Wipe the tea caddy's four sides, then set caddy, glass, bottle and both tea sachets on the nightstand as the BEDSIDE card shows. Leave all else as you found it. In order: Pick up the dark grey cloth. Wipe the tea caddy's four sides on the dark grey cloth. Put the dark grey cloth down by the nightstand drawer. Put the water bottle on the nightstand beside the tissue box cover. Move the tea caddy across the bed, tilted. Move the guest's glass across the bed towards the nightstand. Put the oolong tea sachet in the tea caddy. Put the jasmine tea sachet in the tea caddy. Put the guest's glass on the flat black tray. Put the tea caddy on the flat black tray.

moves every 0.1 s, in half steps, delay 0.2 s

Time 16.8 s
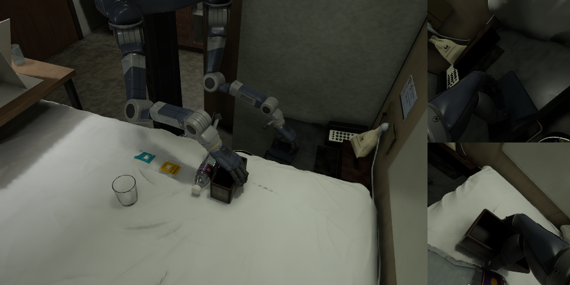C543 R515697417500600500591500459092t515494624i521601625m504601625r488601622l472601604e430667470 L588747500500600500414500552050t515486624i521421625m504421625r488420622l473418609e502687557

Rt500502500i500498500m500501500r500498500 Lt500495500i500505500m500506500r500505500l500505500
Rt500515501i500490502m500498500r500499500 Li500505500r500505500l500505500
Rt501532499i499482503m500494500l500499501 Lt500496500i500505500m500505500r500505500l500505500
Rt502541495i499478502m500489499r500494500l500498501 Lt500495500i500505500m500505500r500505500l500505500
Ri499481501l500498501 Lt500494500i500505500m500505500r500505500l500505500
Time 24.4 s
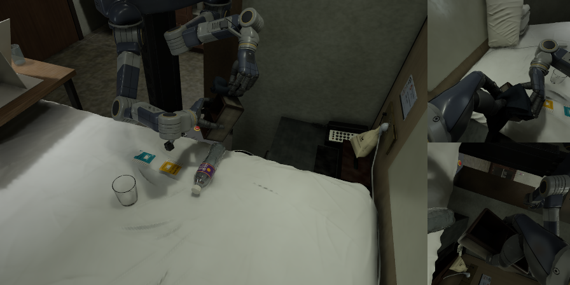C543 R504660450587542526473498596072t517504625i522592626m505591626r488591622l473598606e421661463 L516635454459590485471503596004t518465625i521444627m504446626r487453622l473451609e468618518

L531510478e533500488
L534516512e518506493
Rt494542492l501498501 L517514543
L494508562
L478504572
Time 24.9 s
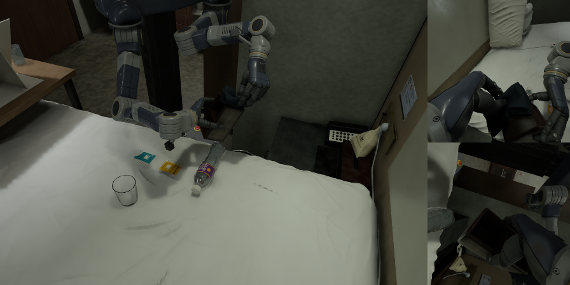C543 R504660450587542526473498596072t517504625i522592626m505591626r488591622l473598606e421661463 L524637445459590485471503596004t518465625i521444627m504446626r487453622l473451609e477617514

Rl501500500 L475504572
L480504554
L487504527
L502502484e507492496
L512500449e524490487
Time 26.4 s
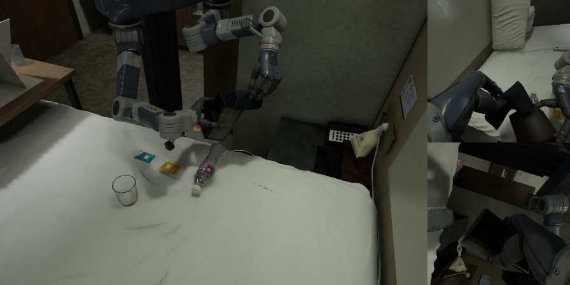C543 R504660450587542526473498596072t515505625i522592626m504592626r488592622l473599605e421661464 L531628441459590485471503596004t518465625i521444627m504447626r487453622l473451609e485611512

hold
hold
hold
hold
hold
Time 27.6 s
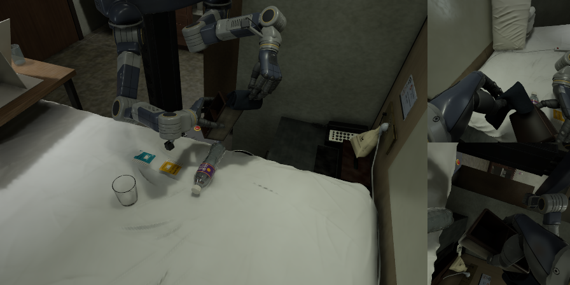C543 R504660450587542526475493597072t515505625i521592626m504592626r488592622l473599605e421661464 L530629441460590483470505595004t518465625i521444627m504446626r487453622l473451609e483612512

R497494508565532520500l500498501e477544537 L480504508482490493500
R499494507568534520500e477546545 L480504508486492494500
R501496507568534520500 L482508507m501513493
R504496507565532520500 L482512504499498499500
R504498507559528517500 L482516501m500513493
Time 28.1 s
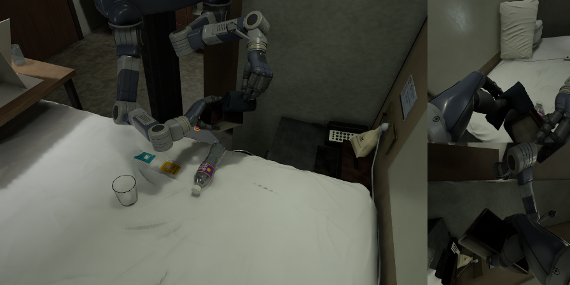C543 R503659451587542525507439579072t516504625i521592626m504591626r488591622l472598606e416672473 L525629442468588465462522590004t518464625i521444627m504446626r487453622l473451609e471619517

R503498506548524514500 L482522498
R501498504528516509500 L482536493e484516510
L485546487
Rt502544491i499478499m500486498r500495500l500497501 L503544494
L521534510
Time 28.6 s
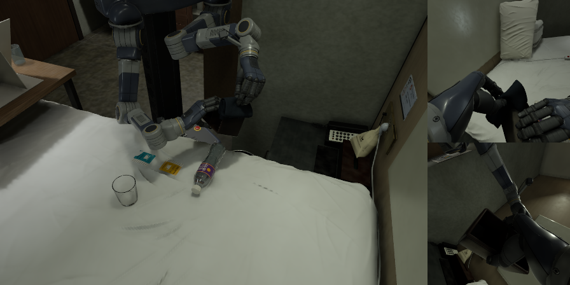C543 R504659452587543525532413537072t516504625i521592626m504591626r488591622l472598606e413682487 L520636441469588464461522589004t518464625i521444627m505446626r487453622l473451609e466623520

L515526533
Rt499545491r500495500l501497501 L497520551
Rl501496502 L478518563
L470518569e460516531
Rt497546490i500477499m501486498r501495499l501497501 L468518570e460516534
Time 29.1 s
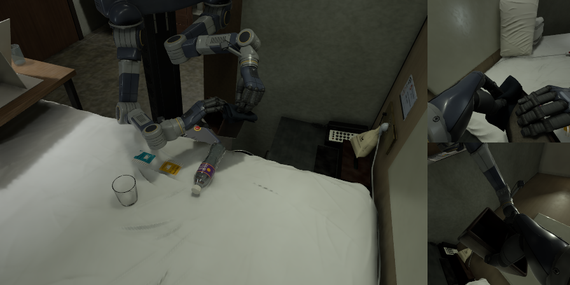C543 R504659452587543525533413537071t521504625i520591626m504590625r487589622l471594607e413682487 L522645445469588464461523589004t518464625i521444627m505446626r487453622l473451609e465629521

L466520570e459520538
Rl501495501 L463524573e463520539
R503494497501502499500 L460524570e463518542
Rm499486498r499494500l501496501 L456516555e463514542
Rt499548490l500496501 L454506536e467508538
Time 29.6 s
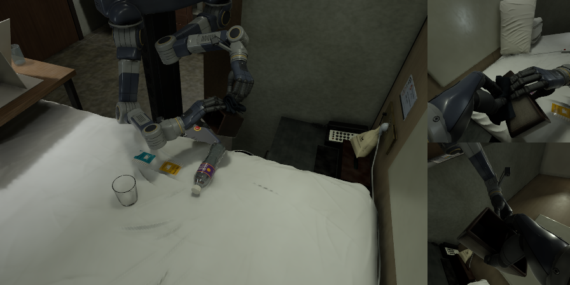C543 R504659453587543525532413538071t521503624i521590626m506589625r488588621l472591608e413682487 L515649464470588462460524588003t520461624i521440628m505444626r487453622l473451609e454634531

L467504518
L486504503
L509506489
L527506476
L536500456
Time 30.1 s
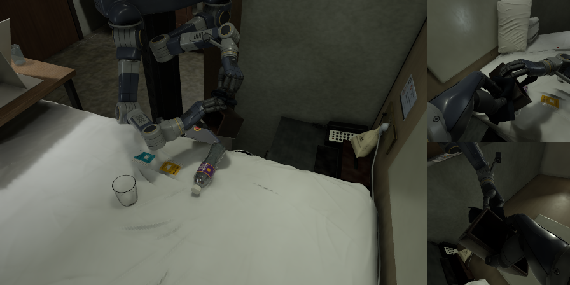C543 R504659452587543525532413538071t518503624i520589626m504589625r488588621l472589609e413682487 L508650473470588463460523589003t520461624i521442628m504445626r487453622l473451609e447636539

L533492439e539482456
L530486431e536476459
L527484428
L529482427
L530482428
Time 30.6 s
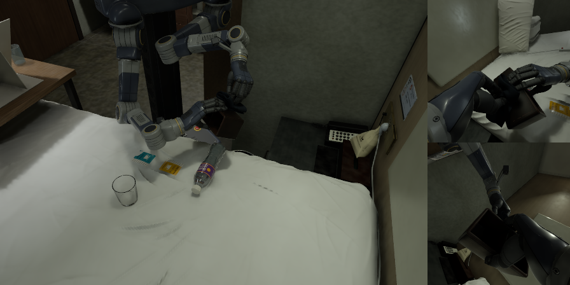C543 R504659451587543524533413537071t520503624i519589626m504589625r487587622l471588609e413682487 L516648460469588465461522589003t520461624i521442628m504445626r487453622l473451609e456632529

L529482432e540478469
L522480439
L500474458
L485470479
L501456499
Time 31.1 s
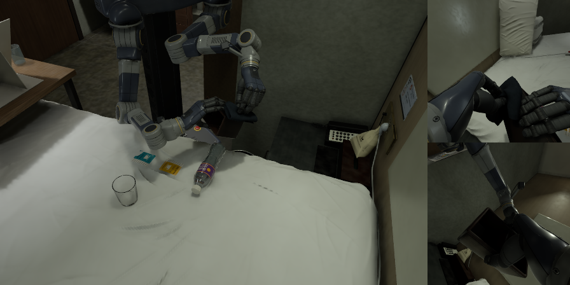C543 R504659452587543525532413536071t521503624i519590626m504589625r487587622l471588609e413682487 L523644442468588465461522590003t520461624i521442628m504445626r487453622l473451609e467627520

L531446514
R501498501 L545448520
L539458517
L523476511e517478492
L507490507
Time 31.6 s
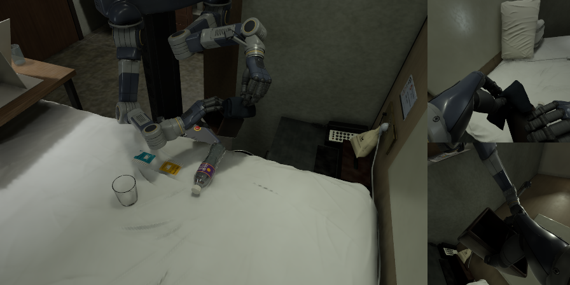C543 R504659452587542525532413537071t521503624i519590626m504589625r487587622l471588609e413682487 L527632441469588464461522589003t520461624i521442628m504445626r487453622l473451609e471621517

hold
hold
hold
hold
L500498503
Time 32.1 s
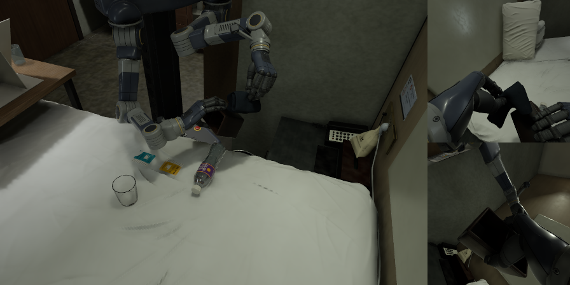C543 R504659452587542525532413537071t521503624i519590626m504589625r487587622l471588609e413681487 L529629442469588464461522589003t520461624i521442628m504445626r487453622l473451609e473618516

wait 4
L500498503
hold
hold
hold
R500496503517508506500 L496496504
R500494503534518512500e488522531 L491496508501502499500
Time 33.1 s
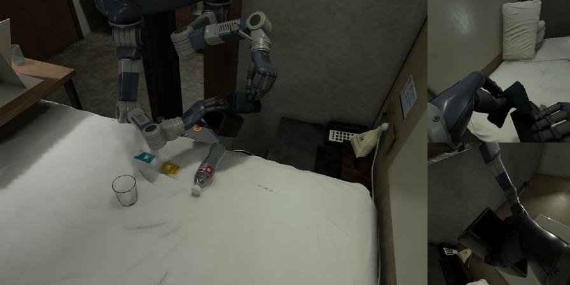C543 R504659452587542525532413537071t521503624i519590626m504589625r487587622l471588609e413681487 L529629442469588464461522589003t520461624i521442628m504445626r487453622l473451609e473618516

R500492503549526516500 L487496513
R499492501558530519500 L484494513503502497500
R499490501562532520500 L483494514503502497500
R499492501564532519500 L483496514503502497500
R501494501564532519500 L483496514503502497500
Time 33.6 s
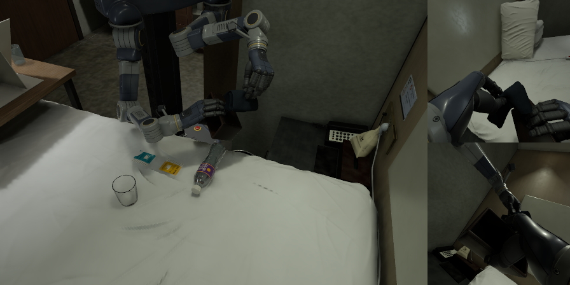C543 R504658452587544525545411499071t521503624i519590626m504589625r487587622l471588609e411687497 L527629443469589466462522590003t520461624i521442628m504445626r487453622l473451609e472619516

R504494499565532520500 L483496514
R506496497563532522500 L483496514
R506496497562532520500 L484496513
R506496497559530517500 L484500510e487500507
R504498499552526516500 L483506508e486502508
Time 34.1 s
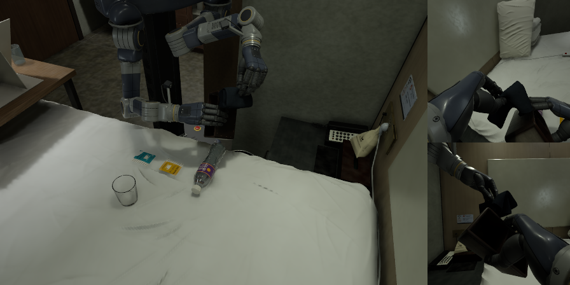C543 R505657451586545525550441437071t521503624i519590626m504589625r487588622l471588609e411690509 L522628446471590468464521591003t520461624i521442628m504445626r487453622l473451609e468620519

R501498499532518510500 L482518510e483512511
R501498499513508504500 L479530515e480518514
R501498501 L477528537
L473520558
L470520569
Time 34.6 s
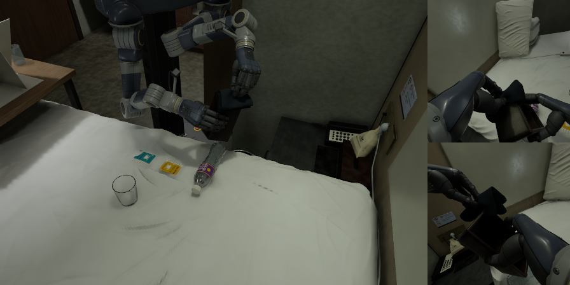C543 R506657450586545525539475412071t521503624i519590626m504589625r487588622l471588609e412690508 L517632449471590468464521591003t520461624i521442628m504445626r487453622l473451609e463622522

L473522569
R501492504 L485524559e477514522
Rt503548490l501495501 L502524545e491506508
L523520517
L535514490
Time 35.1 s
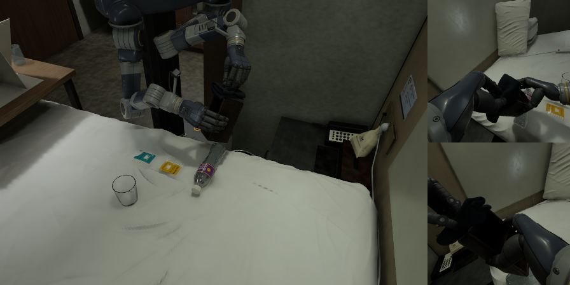C543 R505657450585546525539475412071t517503624i519590626m503589625r487588621l471590608e412690508 L512636465471590467463522590003t520461624i521442628m504445626r487453622l473451609e454627529

Rt504547490l500494501 L536504462
Rt504545491i501479499m501486498 L530494442
L527488434e538480471
Rt502543492l500498501 L526486435e540476472
Rt500541492i502479499 L526474449
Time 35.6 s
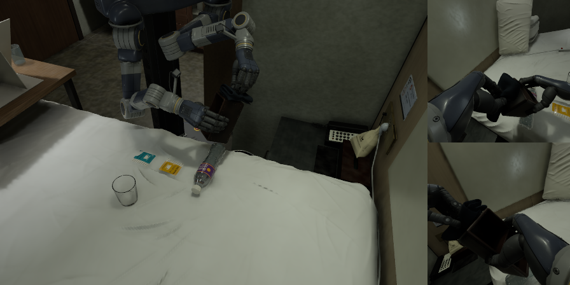C543 R506657450585546525539475411071t520504624i519591626m503589625r487588621l471587609e412690508 L520637460471590468464521591003t520461624i521442627m505445626r487453622l473451609e461626523

Rt499540493i502480499m501487498 L526460466
Rt498539494 L524448485
Rt498538495i501481500m501488499r500495500 L520450497
Rt497537495i501482500 L511468503
Rt497536495
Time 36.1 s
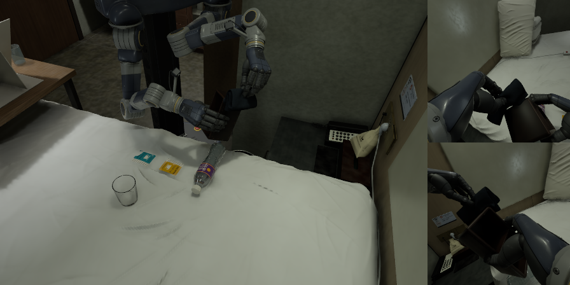C543 R506656450586545525539475412071t522504624i520591625m503589625r487588621l471587609e412690507 L526629448470590468464520591003t520461624i521442628m505445626r487453622l473451609e470619517

Rt497538495
Rt498545491i501478499m501486498r501494500
Rt498547490i501476499m501485498
hold
hold
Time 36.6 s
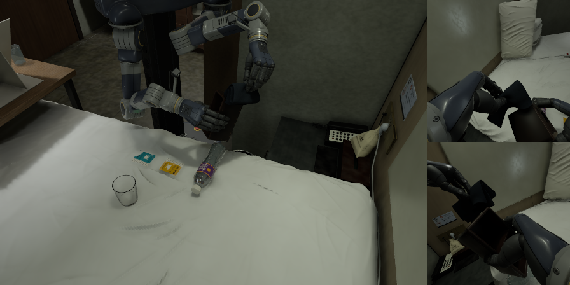C543 R506657450586545525539475412071t522504624i520591625m504589625r487588622l471587609e412690507 L528625448471590468464520591003t520461624i521442628m505445626r487453622l473451609e472616516

Rl501497501
hold
Rt497543492i500478499m501486498l501498500
Rt497541493i500480499r500495500
Rm501487498
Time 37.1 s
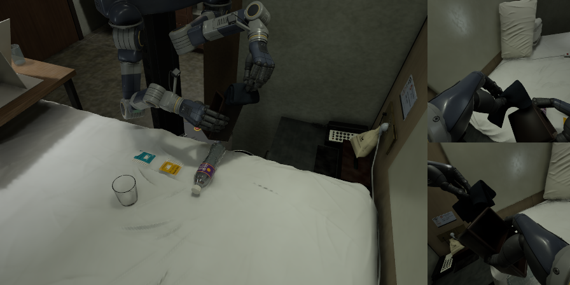C543 R506657450586545525539475412071t522504624i520591625m504589625r487588622l471587609e412690507 L528625448471590468464520591003t520461624i521442628m505445626r487453622l473451609e472617516

Rt497539494l501497501
Ri501481500
R500498503504502501500t497538495 L500500503
R499496501521510507500i501482500m501488499l501498500 L497502500499502501500
R499496501540520512500t497540494i501481500m501487499 L493506496
R499496501554526517500t498546491i500477499m501485498r501494500e503482449 L490510493500504503500
R499496501562530520500t499547490l500496501 L489512491500506503500
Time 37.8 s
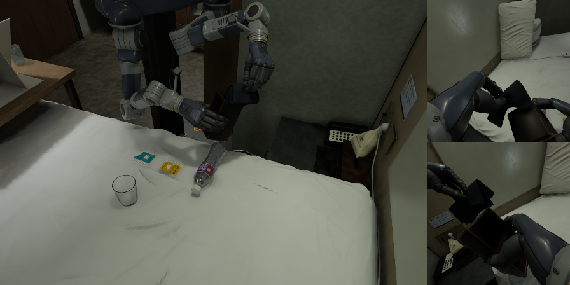C543 R506656450585545526535486408071t521503624i520591625m504589625r487588622l472587609e412690506 L527625447470590468465521591003t520461624i521442628m505445626r487453622l473451609e472617516

R497494500565534520500i500476499l500497501 L490510490500504503500
R499496499566534522500 L490510490499502504500
R500498497566534522500l501497501 L487510490
R503500497568532520500t498545491i501477499e536454428 L487512490500502500500
R503502497568532520500t498543492i501478499m501486498r500495500 L487512490
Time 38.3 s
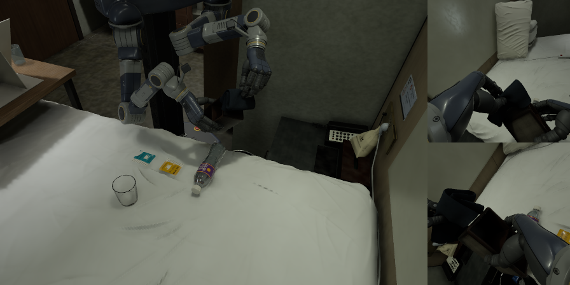C543 R505656450585545527504546411071t521504624i519591625m504589625r487588622l471587609e416683488 L524629444466589469467520592003t520461624i521442628m505445626r487453622l473451609e472618516

R503502497563532522500t497542493i501479499l501497501 L487514490
R503500500555528519500t497540493e527462459 L487518490e491506506
R503500500541520513500i501480499l501497501e506466463 L485526490
R500500500521510507500m500487498l501497501 L485538487
R499500501507504501500t497539494i500481500e492490489 L489546489
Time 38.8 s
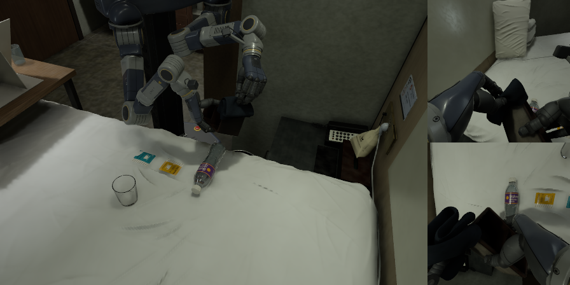C543 R506657449586543528472584454071t521504624i520591625m504589625r487588622l471588609e426671473 L521633440466589469468519593003t520461624i521442628m505445626r487453622l473451609e470620517

Rt497538494l501497501 L508540500
R501496501 L523530517
Rr501495500 L514524540
Rt495539493i501479499m502486498 L494522557
L478518569e466514522
